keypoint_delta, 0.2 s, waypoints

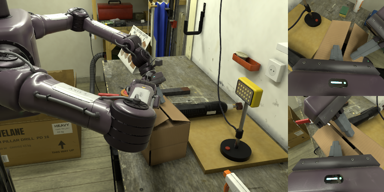R 28 540 911, 17 63 76, 97 2 -23, 0. L 84 538 939, 44 73 -53, -77 1 -64, 0. Base. Camera 765, 1 48 88, 100 -1 0

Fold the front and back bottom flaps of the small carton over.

R507520502502500500502500500 L494525497496502498496502498 B500500500
